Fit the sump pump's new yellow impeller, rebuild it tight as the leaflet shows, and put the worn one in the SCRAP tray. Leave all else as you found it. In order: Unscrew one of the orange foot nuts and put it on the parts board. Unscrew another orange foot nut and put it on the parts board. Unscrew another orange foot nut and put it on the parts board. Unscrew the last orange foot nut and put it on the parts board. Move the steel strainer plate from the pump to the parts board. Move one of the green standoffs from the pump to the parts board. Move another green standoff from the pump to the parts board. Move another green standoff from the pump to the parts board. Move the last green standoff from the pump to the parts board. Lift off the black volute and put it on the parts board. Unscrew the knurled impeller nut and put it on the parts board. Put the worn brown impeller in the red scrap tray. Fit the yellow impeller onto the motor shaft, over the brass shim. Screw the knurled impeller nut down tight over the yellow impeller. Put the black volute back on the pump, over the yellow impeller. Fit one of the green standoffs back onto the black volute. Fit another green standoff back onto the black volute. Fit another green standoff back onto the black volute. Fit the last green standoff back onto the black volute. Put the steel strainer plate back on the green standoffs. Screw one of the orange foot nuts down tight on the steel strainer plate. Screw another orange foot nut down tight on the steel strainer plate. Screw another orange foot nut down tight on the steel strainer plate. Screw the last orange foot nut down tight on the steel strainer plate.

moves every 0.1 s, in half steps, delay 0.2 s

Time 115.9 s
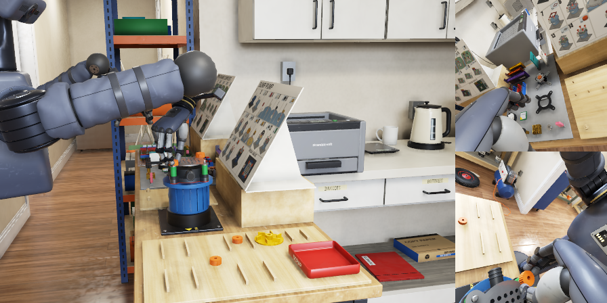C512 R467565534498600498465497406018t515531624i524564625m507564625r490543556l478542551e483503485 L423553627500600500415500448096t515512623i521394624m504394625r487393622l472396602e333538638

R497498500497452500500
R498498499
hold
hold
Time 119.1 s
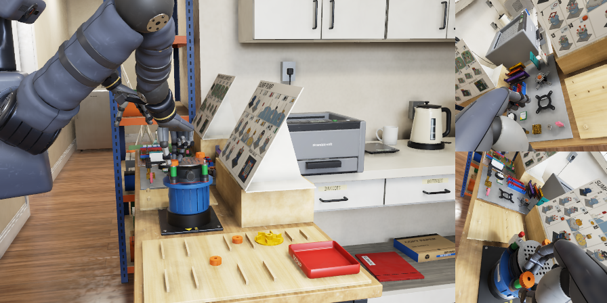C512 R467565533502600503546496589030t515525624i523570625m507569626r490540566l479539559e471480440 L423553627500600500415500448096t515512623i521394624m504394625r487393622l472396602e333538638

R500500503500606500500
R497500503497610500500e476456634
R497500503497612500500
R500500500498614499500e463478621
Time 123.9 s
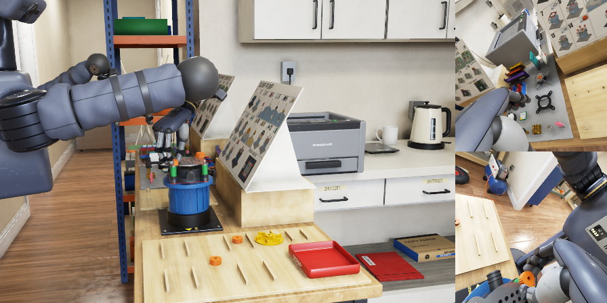C512 R467565534497600498457497410018t516530624i524563625m506563625r490543556l478541551e484506483 L423553627500600500415500448096t515512623i521394624m504394625r487393622l472396602e333538638

R497498500497434497500
hold
R498498499500494497500t497511496i499494498
R498498499500498497500
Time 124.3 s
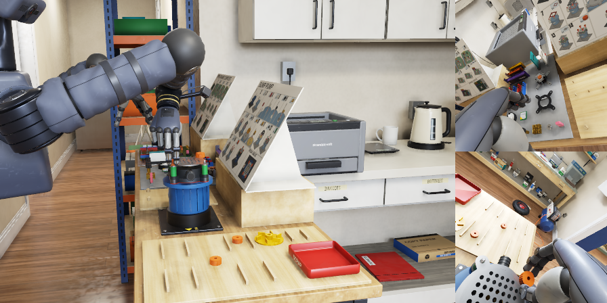C512 R467564534499600496506496400018t516530624i524563625m506563625r490543556l478541551e479497488 L423553627500600500415500448096t515512623i521394624m504394625r487393622l472396602e333538638

hold
Rt498509498i499496499m500496499
R497498500498502499500t499503500i500499500m500498500
R497498500498508499500t500499500i500501500m500501500
R498498499500526497500t500498500i500502500m500502500e497494500
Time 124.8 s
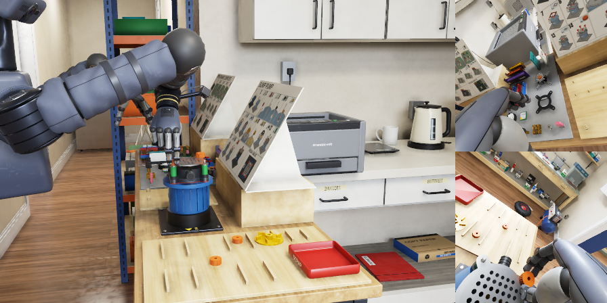C512 R467564534499600496506496400019t515529624i523563625m506563626r490543556l478541551e479497488 L423553627500600500415500448096t515512623i521394624m504394625r487393622l472396602e333538638

R500498500500548497500t500497500i500503500m500503500
R501498498498576499500t500496500i500504500m500504500e509506484
R501500498500600500500t500497500
R503500500500610500500i500502500m500503500r500499502l500499502e517506452
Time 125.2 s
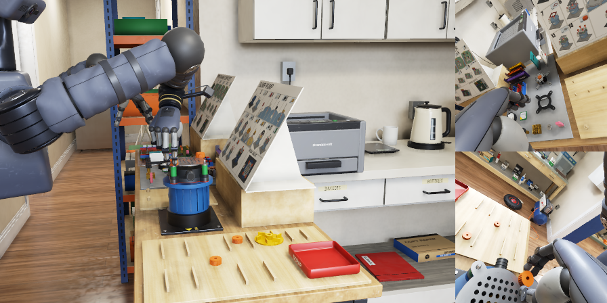C512 R466564534499600496470496405026t515526624i524567625m506567626r490543556l478541551e480497486 L423553627500600500415500448096t515512623i521394624m504394625r487393622l472396602e333538638

R503502497500612500500r500498506l500498505
R501500498500612500500i500501500r500499504l500499504e528526414
R500500497500614500500m500500499r500497504e530542397
R501500496500614500500r500498504l500500502e520540386
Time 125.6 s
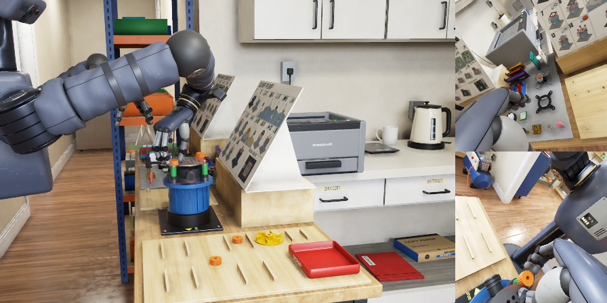C512 R467564534497600498414496450030t515524624i524569625m506569626r490541560l478540554e484501473 L423553627500600500415500448096t515512623i521394624m504394625r487393622l472396602e333538638

R501500496500612500500
R500498497500612500500e489494389
R498498499501612498500r500501502l501500502
R498500499501608498500e468466410
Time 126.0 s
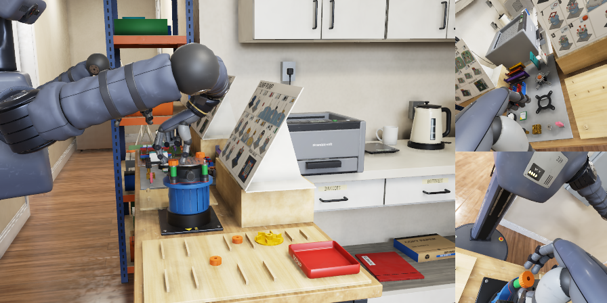C512 R467564533496600500410496543030t515524624i524569625m506569625r490539564l478540557e486505449 L423553627500600500415500448096t515512623i521394624m504394625r487393622l472396602e333538638

R498500499503602500500
R497498500503584500500l500500501e461442456
R497498500501562498500
R497500500501552498500
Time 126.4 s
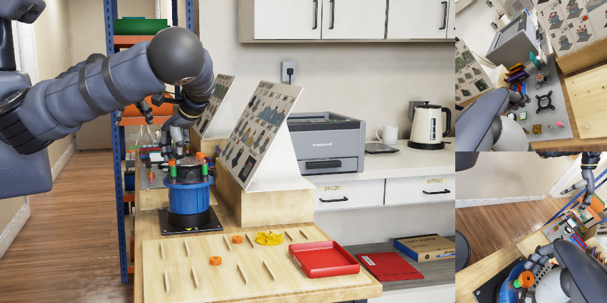C512 R467564533498600503457496590030t515524624i524569625m506569625r490540566l479540558e478495434 L423553627500600500415500448096t515512623i521394624m504394625r487393622l472396602e333538638

R497500500500548500500
R498500499498546499500e451418530
R500500497498544499500e464442524
R498500499500540500500e480470514
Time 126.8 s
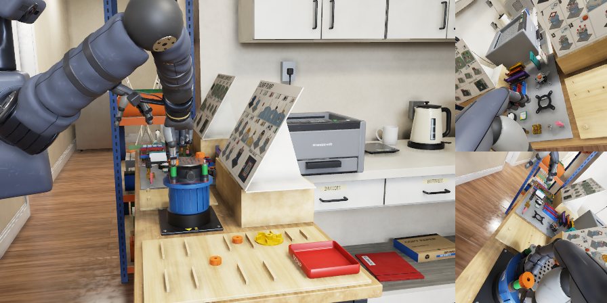C512 R467564534499600504496496600030t515524624i524569625m506569625r490540566l479540559e469479438 L423553627500600500415500448096t515512623i521394624m504394625r487393622l472396602e333538638

R500500500500540500500e494490508
R500500500500540500500e509510502
R502500501500540500500e521524500
R502500501500550500500e532536506
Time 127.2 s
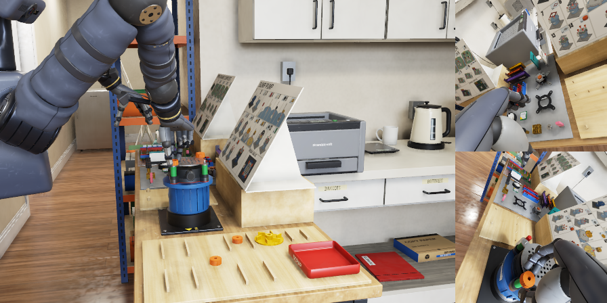C512 R466564533501600503530496595030t515524624i524569625m506569625r490540566l479540559e467477439 L423553627500600500415500448096t515512623i521394624m504394625r487393622l472396602e333538638

R500500500500574500500e537536534
R500498500500594500500
R500498503500604500500
R497500503498610499500e477456635
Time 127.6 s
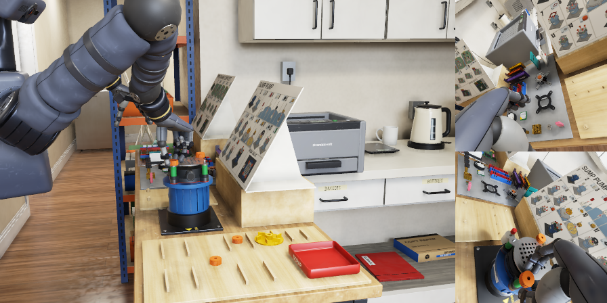C512 R467564533502600503567497574030t515524624i524569625m506569625r490540566l479540559e473481447 L423553627500600500415500448096t515512623i521394624m504394625r487393622l472396602e333538638

R497502503498614499500
R499500502498614499500e465478622
R500502500499614502500
R498502499499614502500e498526582
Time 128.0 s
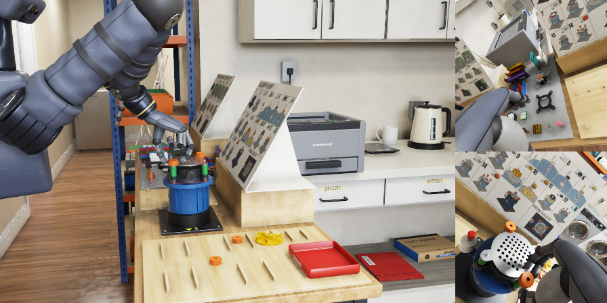C512 R467564534504600500599496489030t515524624i524569625m506569625r490540566l479540559e468475474 L423553627500600500415500448096t515512623i521394624m504394625r487393622l472396602e333538638

R498500499499614502500
R500502500497602503500e490514552
R499502502499560502500
R497498500500520500500
